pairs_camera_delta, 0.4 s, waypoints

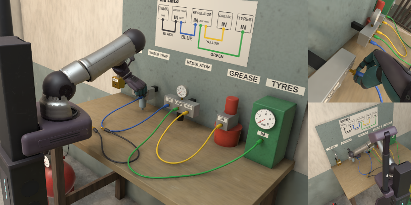R -66 -34 1646, 15 77 63, 83 25 -49, 4, tips 15 32 124, 16 57 125, 7 45 63, -10 43 56, -22 42 51. Base. Camera 684, 6 -93 -36

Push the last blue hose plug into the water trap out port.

position x=+2 y=-4 z=+11 rotation rx=+0.3 ry=+0.2 rz=-0.1 grip=-4 thumb thumb_x=+5 thumb_y=+29 thumb_z=-12 index index_x=+6 index_y=-28 index_z=-14 middle middle_x=+0 middle_y=+0 middle_z=+0 ring ring_x=+0 ring_y=+0 ring_z=+0 little little_x=+1 little_y=-1 little_z=+1 | base forward=+0 left=+0 turn_left=+0.0
